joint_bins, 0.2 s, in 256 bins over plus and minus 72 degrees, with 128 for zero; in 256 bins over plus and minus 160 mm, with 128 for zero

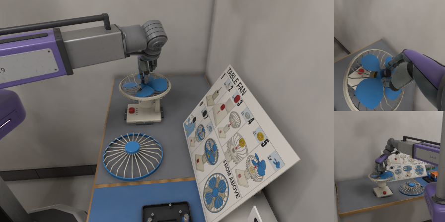R joints -41 92 125 36 -86 -82, 438 483 178, 1 0 -100, -53 85 -1, 29, tips 15 26 122, 24 70 123, 6 70 122, -8 32 78, -18 32 70. Torso joints 709. Camera 718 -220 596, -21 77 -61, 96 27 1

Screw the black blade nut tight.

128 128 129 129 128 128 80 128 128 128 128 128 128 128 128 128 128 128 128 128 128 128 128
